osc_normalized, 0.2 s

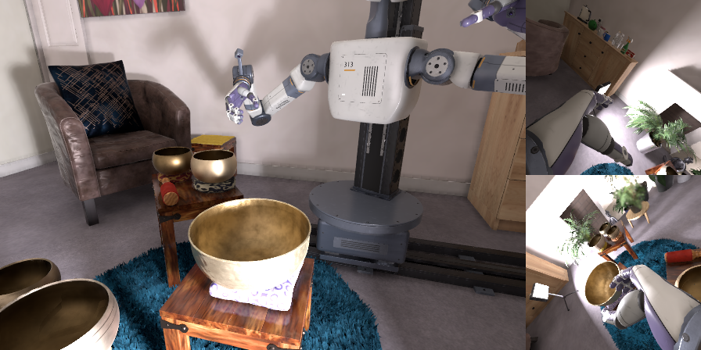R 464 -202 662, 13 92 -37, 90 -27 -35, 44, tips 16 21 124, 21 78 125, 4 81 125, -12 83 122, -27 85 109. L 453 406 857, 89 -22 -39, -23 -97 3, 96, tips 15 12 123, 21 -106 124, 4 -106 125, -13 -107 122, -28 -104 102. Base. Camera 1132 498 781, -68 -65 -33, -69 72 -1

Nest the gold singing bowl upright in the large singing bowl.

[0.013, -0.237, -0.118, -0.101, 0.135, -0.140, -0.16, 0.000, 0.000, 0.000, 0.000, 0.000, 0.000, 0.000, 0.000, 0.000, 0.000, 0.000, 0.000, 0.000, 0.000, 0.000, 0.000, 0.000, 0.000, 0.000, 0.000, 0.000, -1.00, 0.000, 0.000, 0.000, 0.000, 0.000, 0.000, 0.000, 0.000, 0.000, 0.000, 0.000, 0.000, 0.000, 0.000, 0.000, 0.000, 0.000, 0.000]
